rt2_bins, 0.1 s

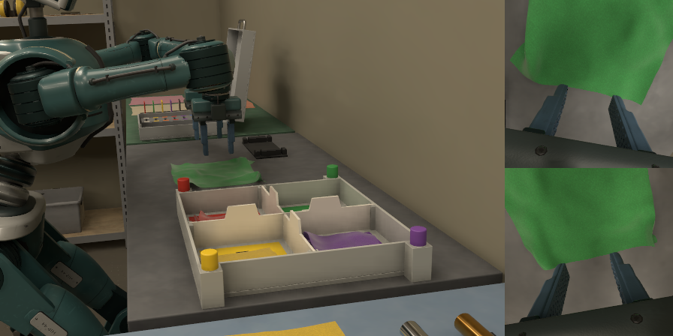R 401 9 86, 0 2 -100, 100 1 0, 49. L 399 196 86, -1 0 -100, -100 -1 1, 49. Base. Camera 232 -1376 401, 17 95 -25, 98 -19 -4

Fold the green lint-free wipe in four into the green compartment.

0 133 128 118 128 128 128 142 133 128 118 128 128 128 140 128 128 128
